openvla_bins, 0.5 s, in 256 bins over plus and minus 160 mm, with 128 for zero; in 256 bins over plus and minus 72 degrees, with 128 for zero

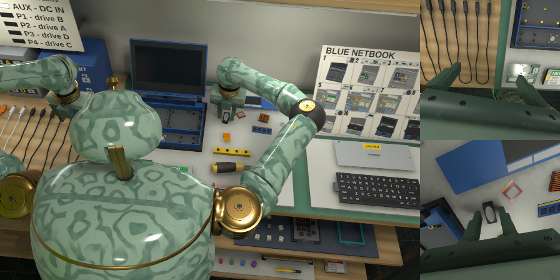R 56 -85 1279, -3 60 80, 98 18 -10, 34. L -370 -54 1067, -1 52 85, 97 22 -13, 110. Base. Camera 1842, 3 -60 -80

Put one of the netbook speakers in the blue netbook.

128 129 129 128 128 128 0 128 128 128 128 128 128 255 128 128 128
